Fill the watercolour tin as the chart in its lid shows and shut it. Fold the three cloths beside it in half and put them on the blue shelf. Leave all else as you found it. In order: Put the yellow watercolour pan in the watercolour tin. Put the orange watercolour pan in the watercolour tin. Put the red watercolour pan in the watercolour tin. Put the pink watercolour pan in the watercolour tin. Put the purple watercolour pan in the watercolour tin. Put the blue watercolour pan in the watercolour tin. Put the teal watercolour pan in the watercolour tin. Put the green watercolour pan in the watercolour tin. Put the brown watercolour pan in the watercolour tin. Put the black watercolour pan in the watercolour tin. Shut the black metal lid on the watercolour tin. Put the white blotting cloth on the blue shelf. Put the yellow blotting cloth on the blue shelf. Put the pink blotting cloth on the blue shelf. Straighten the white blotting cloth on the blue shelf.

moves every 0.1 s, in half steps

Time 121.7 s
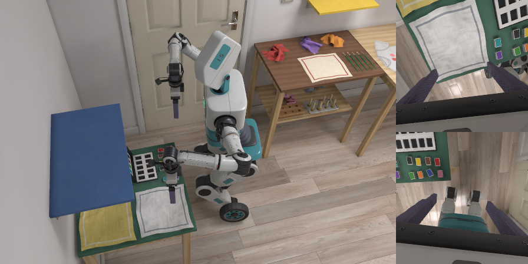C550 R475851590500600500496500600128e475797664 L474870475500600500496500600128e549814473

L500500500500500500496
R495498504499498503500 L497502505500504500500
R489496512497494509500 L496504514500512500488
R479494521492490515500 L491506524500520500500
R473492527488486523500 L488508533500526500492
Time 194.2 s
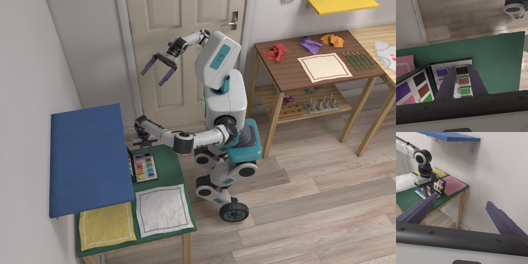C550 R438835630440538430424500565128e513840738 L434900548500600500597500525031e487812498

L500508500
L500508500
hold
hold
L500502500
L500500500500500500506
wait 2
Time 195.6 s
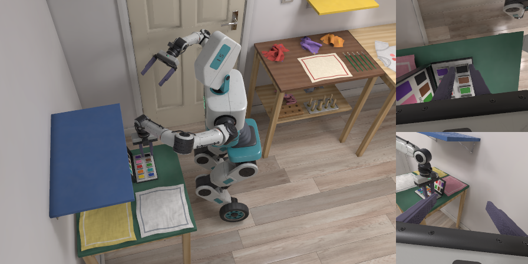C550 R438835630440538430424500565128e513840738 L434898548500600500597500524037e487811498

L496454487499500509503e522488484
L492448475495500518500
L488444464492500528500
L487440458491500532500
L480442458491502532500
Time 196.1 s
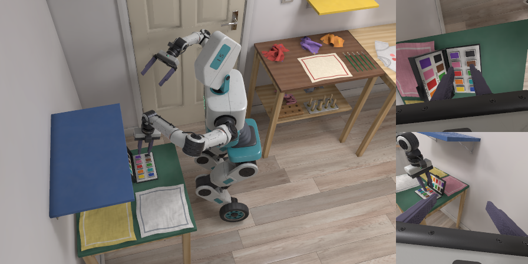C550 R438835630440538430424500565128e513840738 L431883539477597494594524524040e498806491

L466450458491502532500
L451458459491500532500
L439462459493500532500
L435466460493500530500
L445474467493500525500
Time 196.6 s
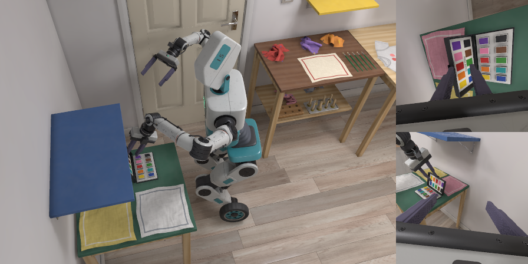C550 R438835630440538430424500565128e513840738 L417872528450586488583552520040e506806486

L462480479495500518500e503508491
L482490489497500509500
L494498496
hold
hold
L496508499
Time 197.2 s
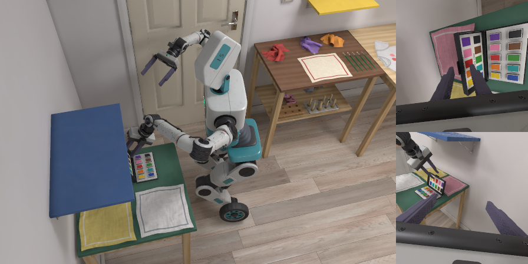C550 R438835630440538430424500565128e513840738 L413870526445582486580557519040e506807485

L489516497
L482528495
L477534495
L479528494
L487520498501500502500
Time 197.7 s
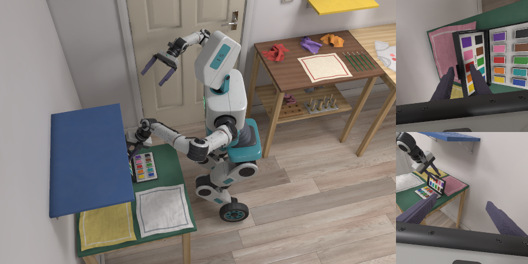C550 R438835630440538430424500565128e513840738 L408877525445582486580557519040e503808486

L503512501
L514506504
L518498503
L518494505
L523494505
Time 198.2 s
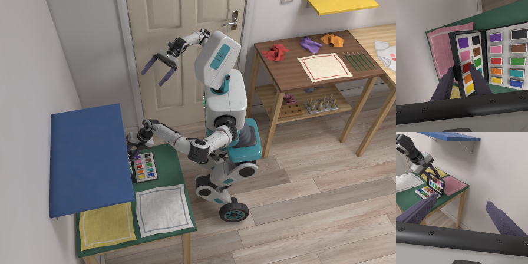C550 R438835630440538430424500565128e513840738 L411878525444582486579558519041e504808485

L527494506
L532496507
L534496508
L534498508
L534500508e513506489
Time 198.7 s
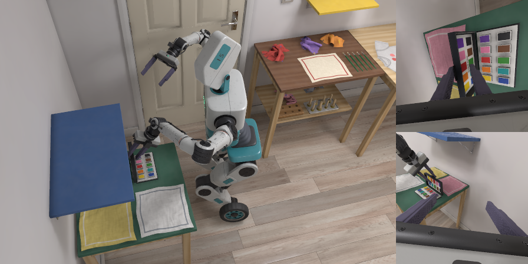C550 R438835630440538430424500565128e513840738 L420876527444582486579558519040e509808483

L534502508
L534504508
L530506509
L528506508
L522506503
